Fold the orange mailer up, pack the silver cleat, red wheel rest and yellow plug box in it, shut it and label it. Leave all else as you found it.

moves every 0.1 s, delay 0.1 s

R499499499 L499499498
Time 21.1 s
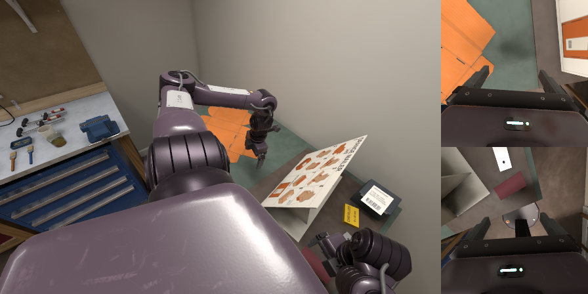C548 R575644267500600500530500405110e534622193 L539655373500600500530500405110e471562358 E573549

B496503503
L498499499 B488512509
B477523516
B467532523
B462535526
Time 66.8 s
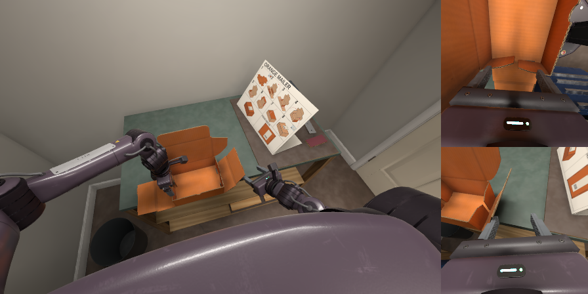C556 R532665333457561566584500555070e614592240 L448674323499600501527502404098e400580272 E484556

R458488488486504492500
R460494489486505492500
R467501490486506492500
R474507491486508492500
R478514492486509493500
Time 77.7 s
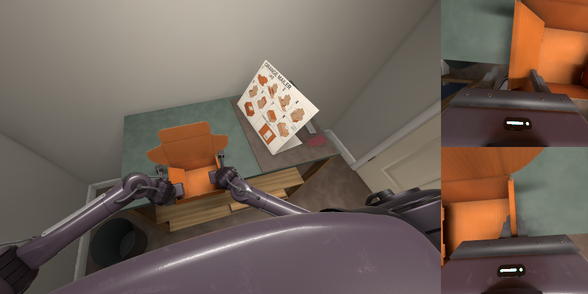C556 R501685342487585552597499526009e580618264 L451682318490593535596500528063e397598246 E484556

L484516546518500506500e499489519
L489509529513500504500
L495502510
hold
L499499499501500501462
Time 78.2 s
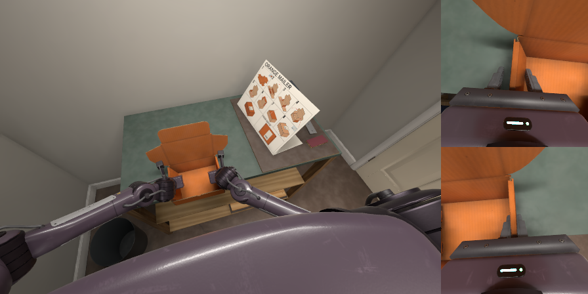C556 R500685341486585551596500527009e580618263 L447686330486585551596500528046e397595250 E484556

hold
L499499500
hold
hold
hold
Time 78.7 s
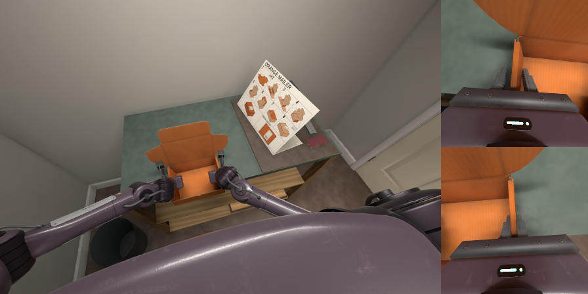C556 R500685341485585551596500527009e580618263 L447686330485585551596500528026e397595250 E484556

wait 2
L501499500500499500500
L501499500500499500497
L501498500500499500506
L500497499
hold
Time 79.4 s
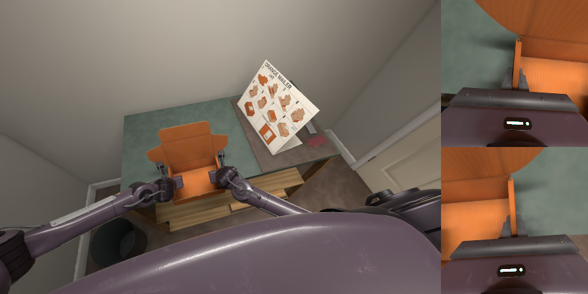C556 R501685341486585551596500527009e580618263 L446686330485585551596500527009e396595250 E484556

L501498499
L501498500
L501498500500499500490
hold
hold
hold
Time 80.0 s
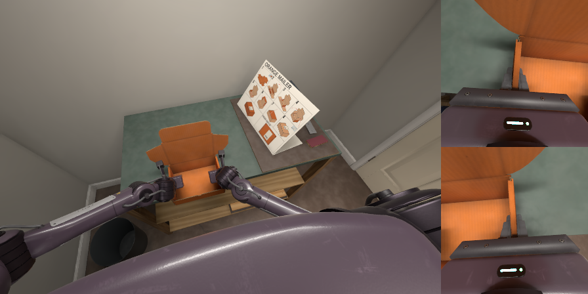C556 R501685341485585551596501527009e580618262 L446685330485585551596501527009e396595250 E484556

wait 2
L500499499500499499500 B500498501
B501492505
L501498500 B502482511
B503472518
B505462523
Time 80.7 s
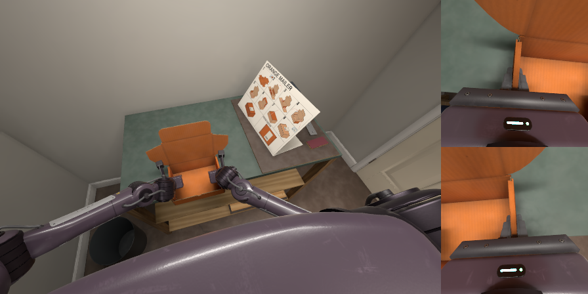C556 R501685342486585551596500527009e582618263 L447685331485585551596500527009e398595251 E484556

B506454528
L503499500 B507448532
B508444535
B509441536
B509439537
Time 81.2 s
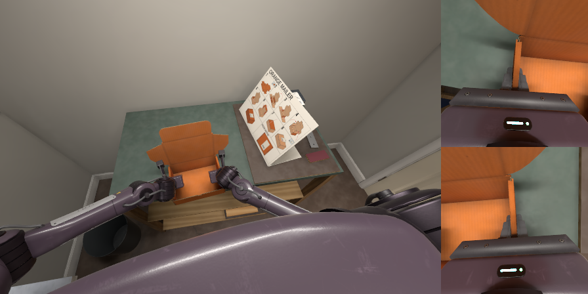C556 R501685342485585551596501527009e580618263 L446685331485585551596501527009e396595251 E484556

B509439538
B509441537
B508444535
B507450531
B506456527
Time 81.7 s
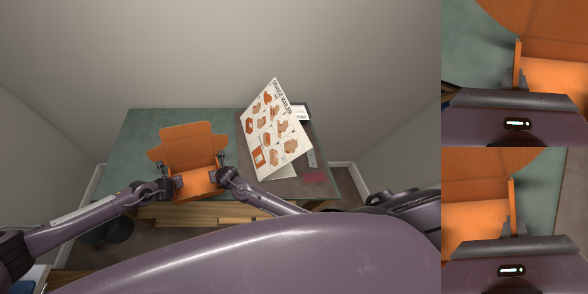C556 R500685341485585551596501527009e579618262 L446685330485585551596501527009e396595250 E484556

B505464523
B504472517
B502482511
B501492505
hold
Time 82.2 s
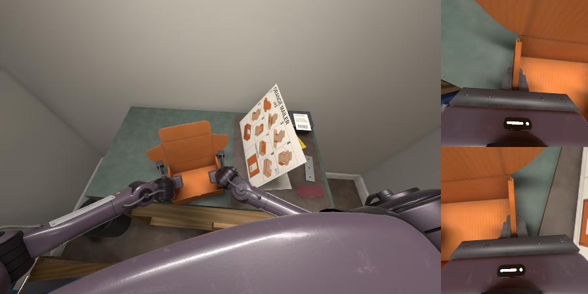C556 R500685341485585551596501527009e579618262 L446685330485585550596501527009e395595249 E484556

hold
hold
hold
hold
hold
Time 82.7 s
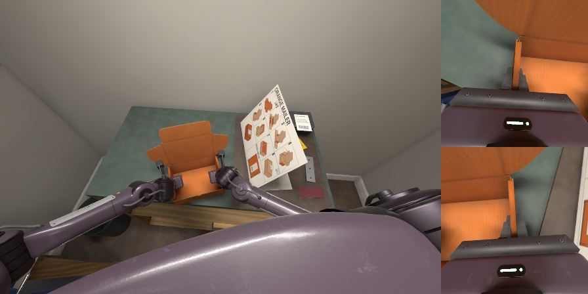C556 R501685341485585551596501527009e581618263 L447685330485585551596501527009e397595250 E484556

hold
hold
R495499498500504500508 L494499505500504500508
R491499496500508500500 L489499511500508500500
R488499496500509500500 L487499513500508500500
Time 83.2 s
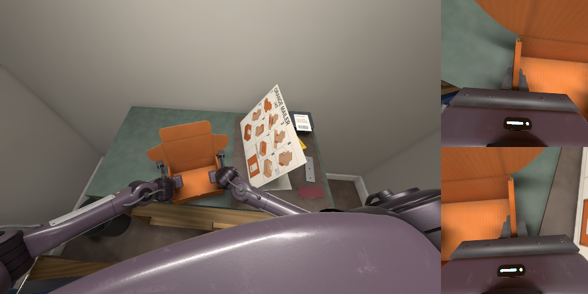C556 R500685341486585551597501524009e579618263 L445685332486585551597501525009e396594251 E484556

R490499497500507500500 L488500512500507500500
R493501500500504500500 L493501509501504500500
R498505502 L498505505
R501507501500500500500 L501506502
R501509499 L501508500
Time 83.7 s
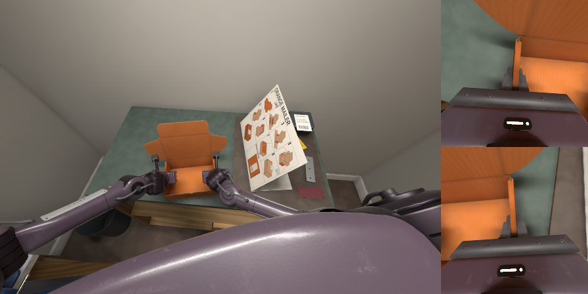C556 R496686341492585553599501513009e574619266 L441686338492585553599501513009e395592252 E484556

R501513499499500500508 L501510500
R501515499 L501513499
R501516500 L501517499499500501508
R501518500 L501519499
R501518500 L501518500
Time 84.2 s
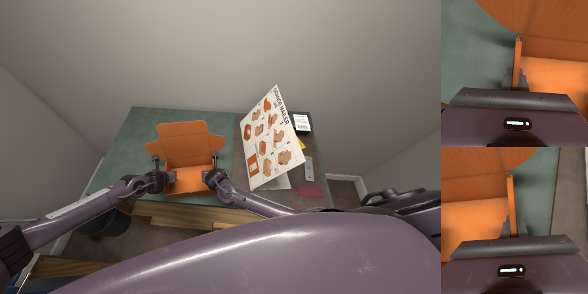C555 R495688343493585552599500512009e570620269 L440689340493585552599500513010e396593255 E484556

hold
hold
hold
hold
R501514501502499500520 L501514501502500501521
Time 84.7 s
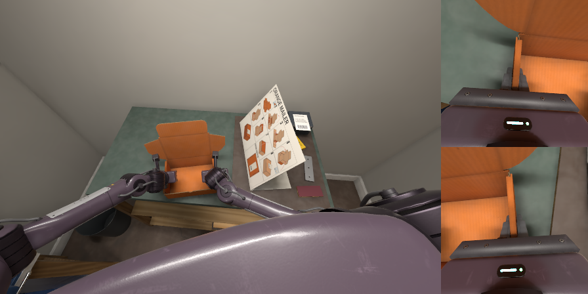C555 R495689343493586551599501512009e570620269 L440689340493586551599501513009e396593255 E484556

R501506501 L501506501e500499501
R501497501 L501497501e496496500
R501495501 L501495501
hold
hold
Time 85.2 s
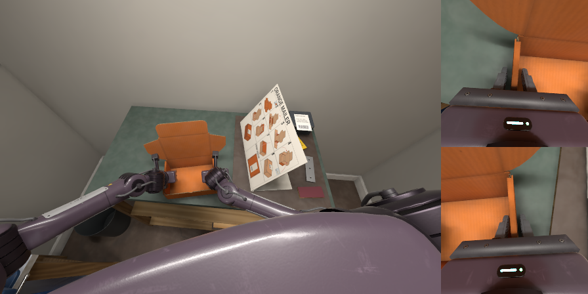C556 R495687341493586551599500513029e572619266 L440687338493586551599501513030e395592252 E484556

hold
hold
hold
hold
hold
hold
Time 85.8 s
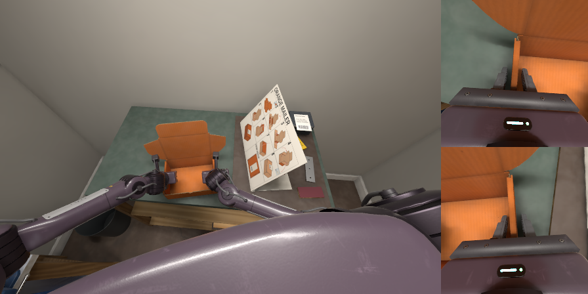C556 R495687341493585552599500513029e573619266 L440687338492585552599501513030e395592252 E484556

R500500500 L500501499
hold
R500500500
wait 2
R499499508500500500479 L500498501500500499478
R497497515 L499497502501500499500
R498497512 L499497502
R500499504 L500499500
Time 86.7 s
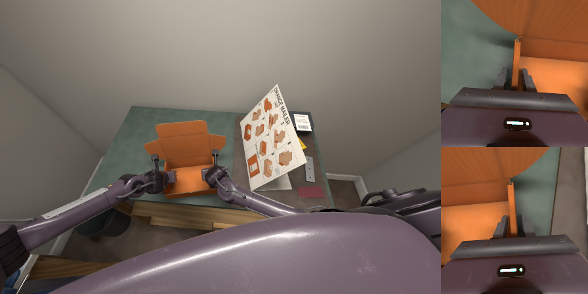C556 R495687345493585552599500513027e571620267 L440687338493585552599500514030e395591252 E484556

R501503499 L501502499
R501507498 L501506498
R501511498 L502510498
R501515498 L501514498
R501517498 L501517499
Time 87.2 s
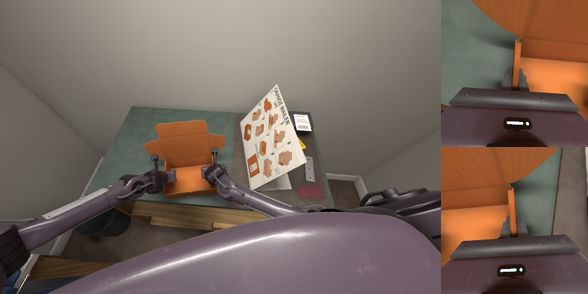C556 R494687347493585553599500513009e569620269 L439687340493584553599500513010e395592253 E484556

R501519498 L501520498
R501519498
L501519498
L501518499500501500500
R501517499502499499495 L501518499501501500495
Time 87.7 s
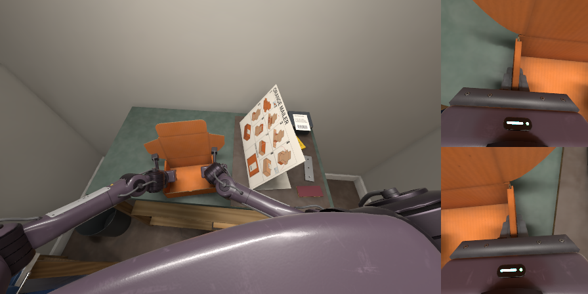C555 R493689348493585551599501512010e567620270 L439689341493585552599500514010e395593256 E484556

R501517499502499499495 L501518499501500500495
R501517499502499500495 L501517499501501500495
hold
hold
hold
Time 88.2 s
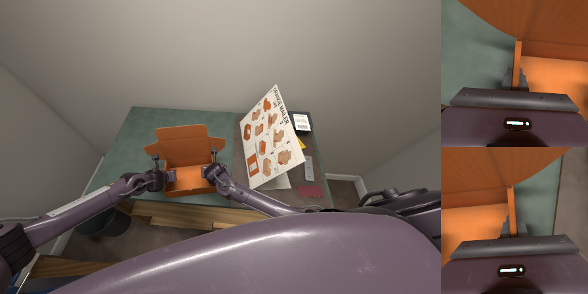C555 R494689348493586551599500513009e567620270 L439689341493586551599500513009e396593256 E484556

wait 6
R501517499502500500521 L501517500502500500521
hold
hold
hold
hold
hold
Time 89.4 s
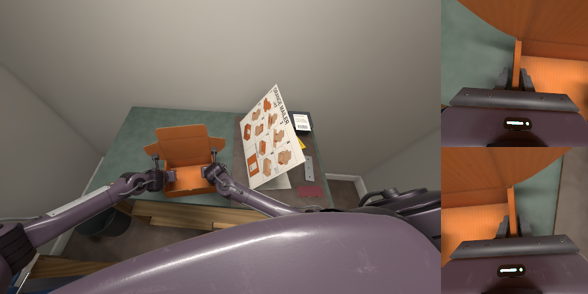C555 R493689348493586551599501513029e567620270 L439689341493586551599500513030e396593256 E484556

R501511500 L500511500
R502502500 L500502500503500501500
R501486500 L500487500e492493496
R501464498504500500500 L501468499e487486495
R503450491503500500534 L501454495e485483492
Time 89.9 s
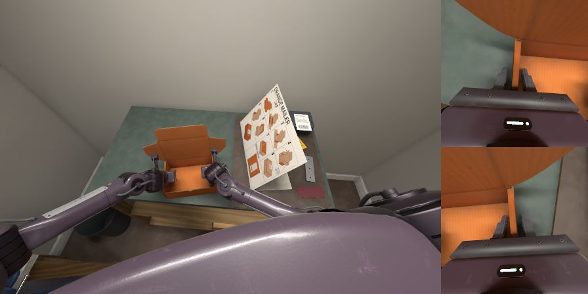C556 R494686346493586550599500513030e570620267 L440686338494586550599500513030e395591252 E484556

R507452480 L500452491e485484491
R511464470501501500500 L494456488502500500500
R515480460499503500500 L484463483504500501500
R518492454497505500500 L476473476506500501500
R520499451497505500500 L471481472507500501500
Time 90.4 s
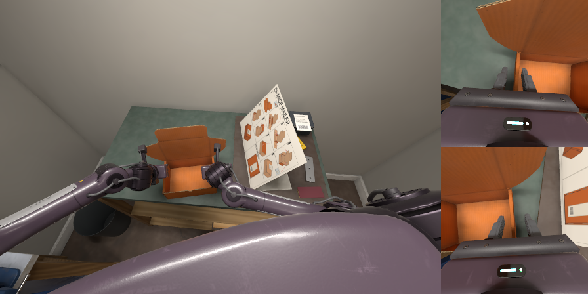C556 R498665333494585552599500511051e583614273 L436663333493583555599500513030e384582244 E484556

R525502452497505500500 L468485469508500501500
R532502456497505500500 L468486468508500501500
R540502465498505500500e525472520 L469486468508500501500
R547502475 L469486469508500501500
R551501484499503500500 L477489477506500501500
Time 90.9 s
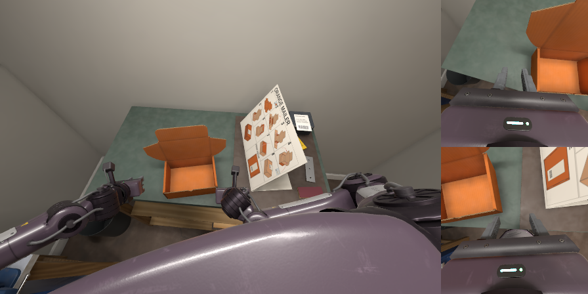C556 R514665311498588548600501502064e597601287 L420653317491575566599500513030e375567220 E484556

R553501489 L490495489503500501500
R554501493500502500500
R554501495500502500500 L501501500
R552500495500502500500
R552500495500502500500
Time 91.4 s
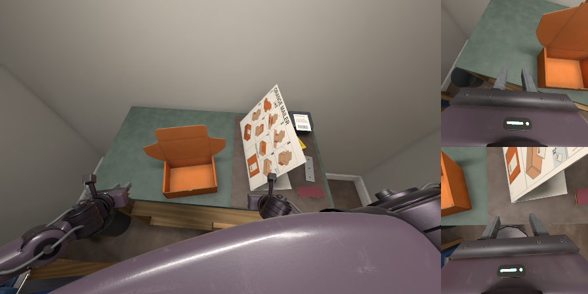C556 R545665306500588547600501497064e624573272 L413650311491571570599500513030e374560213 E484556

R552500495500502500500
R552500494500502500500
R553501495500502500500
R553501497500503500500
R550503504499503500500 L500500499
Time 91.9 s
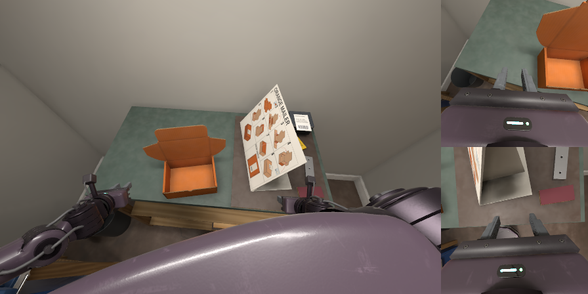C556 R572666303502588547600502494064e627549276 L413650311491571570599500513030e374560213 E484556

R547506515497502500500
R540509526494502501500
R532512535492503501500
R526513540490503501500
R522513542489503501500
